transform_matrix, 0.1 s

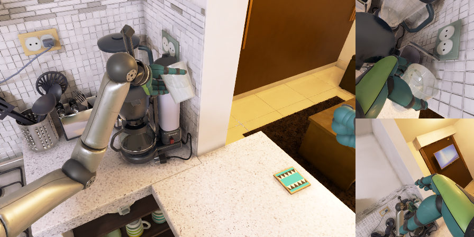R 417 -119 612, -21 96 -18, 87 27 40, 96, tips 15 -12 123, 21 106 124, 4 106 125, -13 107 122, -28 104 102. L 675 429 347, 94 -20 -28, 2 -77 64, 73, tips 15 0 125, 21 -89 126, 4 -87 126, -13 -85 122, -27 -85 110. Camera 271 -150 767, 45 62 -64, 81 -59 0
right matrix: -0.436 0.875 -0.212 0.417 0.068 0.267 0.961 -0.119 0.897 0.405 -0.176 0.612; gripper: 0.096; thumb: 0.015 -0.012 0.123; index: 0.021 0.106 0.124; middle: 0.004 0.106 0.125; ring: -0.013 0.107 0.122; little: -0.028 0.104 0.102
left matrix: 0.343 0.022 0.939 0.675 0.608 -0.767 -0.204 0.429 0.716 0.641 -0.276 0.347; gripper: 0.073; thumb: 0.015 0.000 0.125; index: 0.021 -0.089 0.126; middle: 0.004 -0.087 0.126; ring: -0.013 -0.085 0.122; little: -0.027 -0.085 0.110

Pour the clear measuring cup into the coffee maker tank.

right matrix: -0.436 0.875 -0.212 0.417 0.068 0.266 0.961 -0.119 0.897 0.405 -0.176 0.612
left matrix: 0.346 0.026 0.938 0.675 0.675 -0.701 -0.230 0.432 0.652 0.712 -0.260 0.348; gripper: 0.058; thumb: 0.016 -0.028 0.125; index: 0.020 -0.069 0.125; middle: 0.004 -0.077 0.124; ring: -0.012 -0.080 0.122; little: -0.027 -0.086 0.110
